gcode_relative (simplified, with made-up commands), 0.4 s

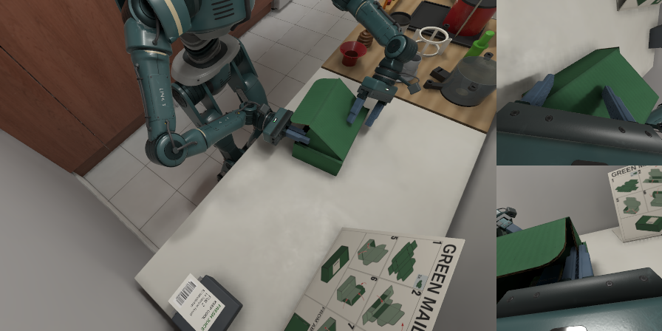R 444 -115 110, 100 7 3, 7 -100 -3, 2. L 543 43 100, 1 -63 -78, -48 -69 55, 86. Base. Camera 600 -526 710, -35 35 -87, 79 61 -8

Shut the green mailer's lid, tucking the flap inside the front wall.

T1 G91 G1 X-6.8 Y0.1 Z0.3 A-0.3 B-0.2 C0.3 S42.3
T2 G91 G1 X-3.6 Y-1.5 Z0.0
